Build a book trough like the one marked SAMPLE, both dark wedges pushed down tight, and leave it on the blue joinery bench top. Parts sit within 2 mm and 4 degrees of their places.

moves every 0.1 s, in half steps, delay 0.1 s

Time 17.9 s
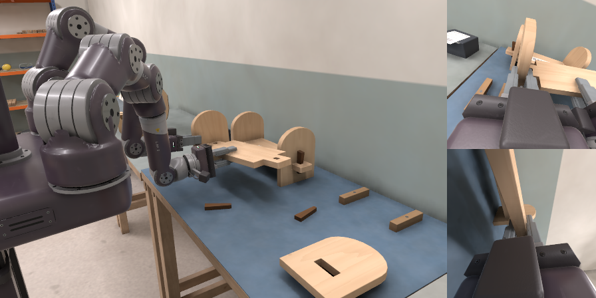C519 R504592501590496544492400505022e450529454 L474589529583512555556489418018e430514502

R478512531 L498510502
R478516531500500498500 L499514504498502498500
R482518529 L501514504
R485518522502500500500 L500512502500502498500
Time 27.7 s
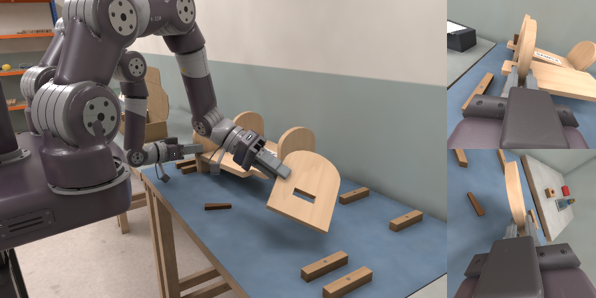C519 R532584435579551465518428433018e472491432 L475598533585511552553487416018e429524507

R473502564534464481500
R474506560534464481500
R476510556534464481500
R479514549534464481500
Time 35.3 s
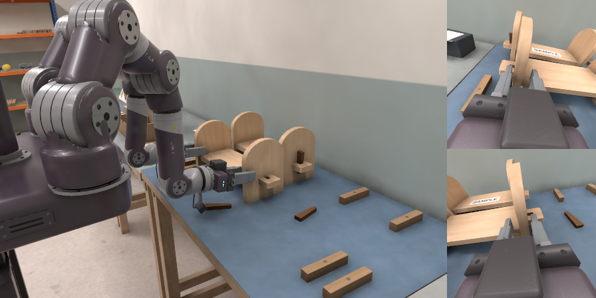C519 R513598475582516555555500417040e463521436 L476598529585513551552500414040e431523504

R440478458498496500494 L439486456500502502497
R455458466494486501500 L463492441497508508500
R492440485490472503492 L513502434492516517497
R519422493485456510500 L551510414488526528500
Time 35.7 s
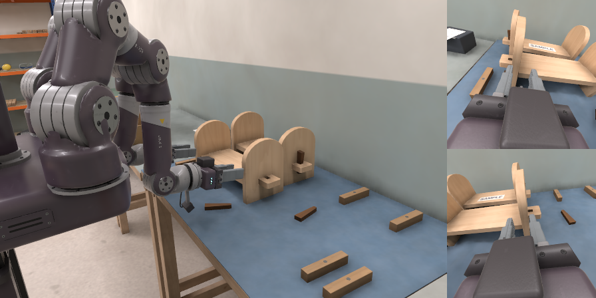C519 R505592469578519560561497421028e458516434 L469597521586518548549500413033e428520503

R523406493482444513500 L566514394485532538500
R516400486481438511500 L564514382486536544500
R507404481481434511500 L555510377486536546500
R505412479479434511500 L547508376487536548500
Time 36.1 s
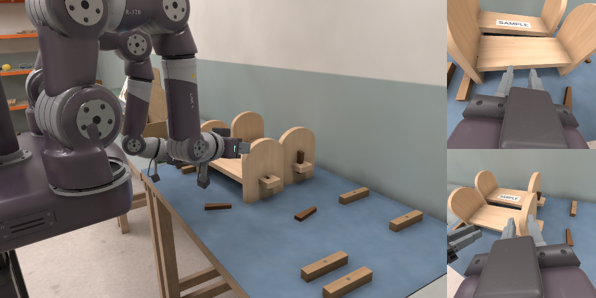C519 R509571467542534584590495456028e473485409 L484600496584549522524502403034e440504486

R509420479477434509500 L544508379489534550500
R517430479477434509500 L541504387491528550500
R526438482477434509500 L534500398492522546500
R539442487477436509500 L523498420495516537500
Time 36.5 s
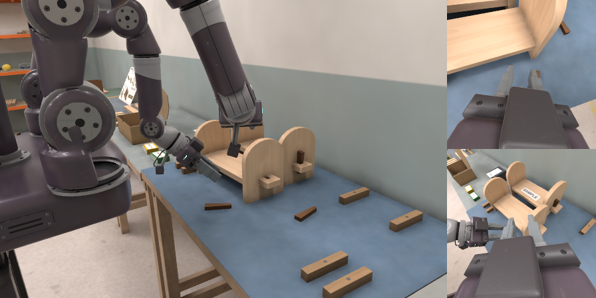C519 R512556463499550587600498502028e478471397 L492602473565575504504501400034e443490469

R547446491475436510500 L514496443498512529500
R556454496477440509500 L506496471498508516500
R561462502479448509500
R555470506485460508500
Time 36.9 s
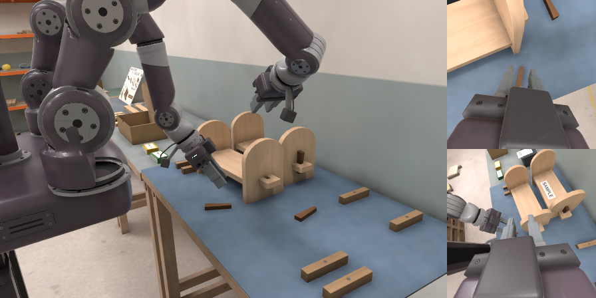C519 R522548462465561572592506539028e488472399 L494601465555584500498501400034e444486465

R541478506491470505500
R521488503496484503500
hold
hold
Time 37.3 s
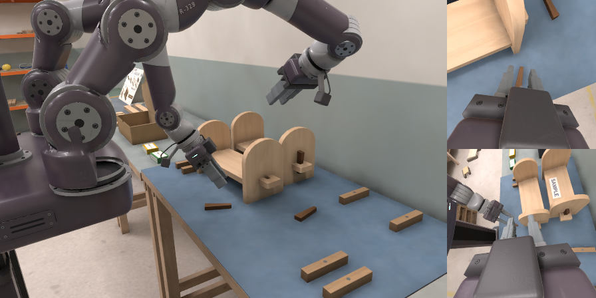C519 R530544463451564560583513554028e499482404 L494601465555584499498500400034e444486465

hold
hold
R498498502
R496498503
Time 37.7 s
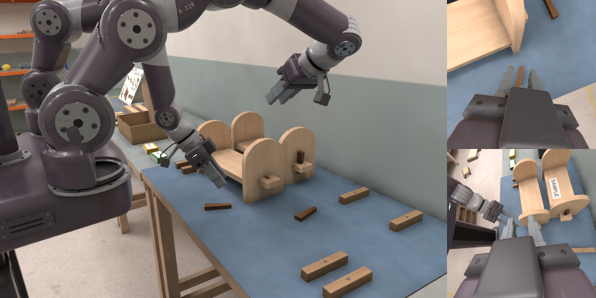C519 R530544463451563560583512554028e499482404 L494601465555584499498500400034e444486465

R497498505 L498500502
hold
hold
hold
L498516498
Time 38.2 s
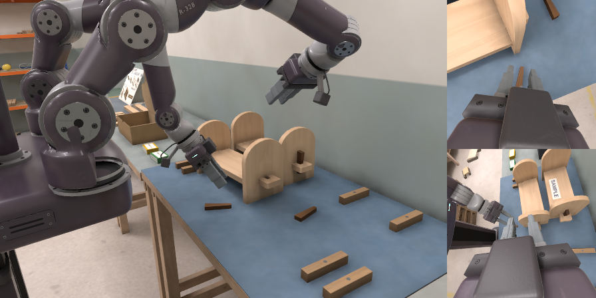C519 R530544464451563560583512554028e499482405 L494602466555584499498500400034e444486465

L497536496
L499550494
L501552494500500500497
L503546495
